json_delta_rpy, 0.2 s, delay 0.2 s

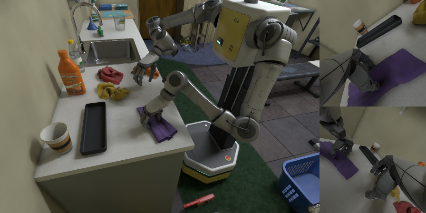R 578 16 1023, 18 11 -98, 86 47 21, 60, tips 12 13 134, 25 89 136, 6 89 135, -12 89 131. L 595 228 934, 0 0 -100, -98 -22 0, 44, tips 14 -20 134, 25 -81 135, 6 -81 135, -11 -82 131. Base. Camera 727 755 1505, -23 -72 -66, -96 28 3

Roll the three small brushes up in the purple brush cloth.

{"right": {"grip": 0.57}, "left": {"grip": 0.31, "thumb": {"thumb_x": 0.5, "thumb_y": -2.8, "thumb_z": 0.0}, "index": {"index_x": 0.0, "index_y": 3.6, "index_z": 0.0}, "middle": {"middle_x": 0.0, "middle_y": 3.2, "middle_z": 0.0}, "ring": {"ring_x": 0.0, "ring_y": 2.8, "ring_z": 0.0}}}
